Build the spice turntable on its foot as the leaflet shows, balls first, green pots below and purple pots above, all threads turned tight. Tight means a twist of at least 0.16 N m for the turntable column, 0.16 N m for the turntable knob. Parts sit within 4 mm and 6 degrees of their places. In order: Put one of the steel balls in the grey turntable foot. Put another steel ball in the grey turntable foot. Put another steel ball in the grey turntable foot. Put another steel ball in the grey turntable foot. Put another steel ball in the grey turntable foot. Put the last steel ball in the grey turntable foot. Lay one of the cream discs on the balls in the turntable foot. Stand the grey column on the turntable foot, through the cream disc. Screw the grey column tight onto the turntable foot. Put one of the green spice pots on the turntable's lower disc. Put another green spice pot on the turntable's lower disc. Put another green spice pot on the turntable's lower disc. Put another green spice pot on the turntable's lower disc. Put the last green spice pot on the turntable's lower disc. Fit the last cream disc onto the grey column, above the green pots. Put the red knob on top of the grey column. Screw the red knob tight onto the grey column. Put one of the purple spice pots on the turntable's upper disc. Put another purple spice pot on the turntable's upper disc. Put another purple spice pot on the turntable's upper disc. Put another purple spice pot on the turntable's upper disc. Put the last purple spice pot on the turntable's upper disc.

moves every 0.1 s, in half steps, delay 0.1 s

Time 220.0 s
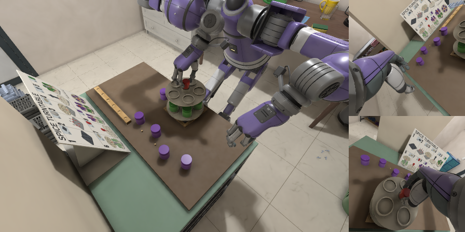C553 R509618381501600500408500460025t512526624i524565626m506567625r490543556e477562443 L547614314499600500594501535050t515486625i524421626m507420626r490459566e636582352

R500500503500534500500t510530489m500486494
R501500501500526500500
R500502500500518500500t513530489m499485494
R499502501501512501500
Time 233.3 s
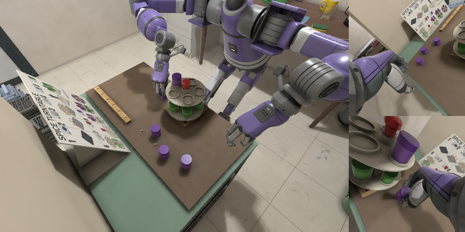C553 R484647402500600500470500405034t515521624i524570626m506571625r490541563e455585490 L547614315499600500594501535050t515486625i524421626m507420626r490459566e636582352

R503418500500478500500m500496499e505454521 Le500502500
R504404498500470500500t501510498r500500497
R508400497500468500500t501511498i499493498r500501497
R511400497501466499500t501512497m500495498
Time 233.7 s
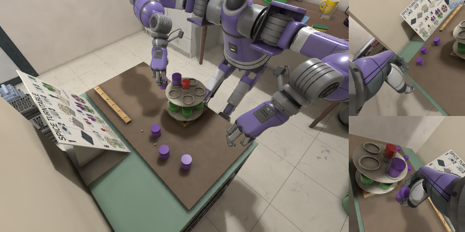C553 R485629402499600500488500401034t515521624i524570626m506571625r490541560e456576494 L547614315499600500594501535050t515486625i524421626m507420626r490459566e636582352

R514402497501464499500r500501497
R520402494500464500500m500495499e508464494
R527410492500464500500m500496499r500501498e508466486
R542416487500464500500e509466473
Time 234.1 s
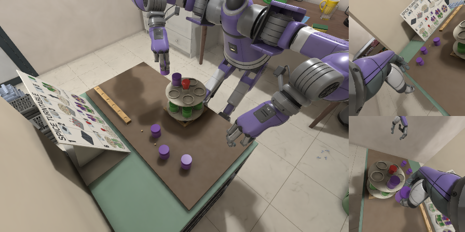C553 R488608401499600500513500401034t515522624i524570625m506571625r490542556e458568495 L547614315499600500594501535050t515486625i524421626m507420626r490459566e636582352

R557430485501464499500
R576458480501464499500
R587490477500464500500
R586526478500466500500
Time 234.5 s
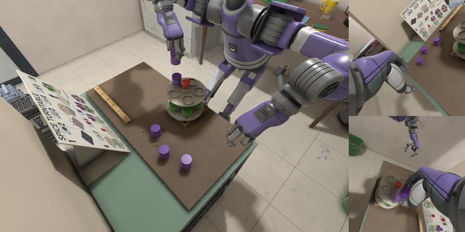C553 R502596397500600500539500408034t515522624i524570625m506571625r490543556e460562486 L547614315499600500594501535050t515486625i524421626m507420626r490459566e636582352

R570552483499470499500e501518452
R549564488499474499500e497526465
R527564495499480499500e495530479
R511556497501488499500
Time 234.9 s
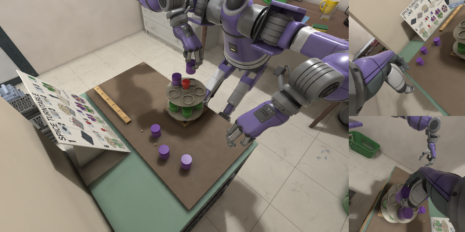C553 R515607394500600500557500418034t515522624i524570625m506571625r490543556e460565475 L547614315499600500594501535050t515486625i524421626m507420626r490459566e636582352

R504544498501494499500
R501522499
hold
hold
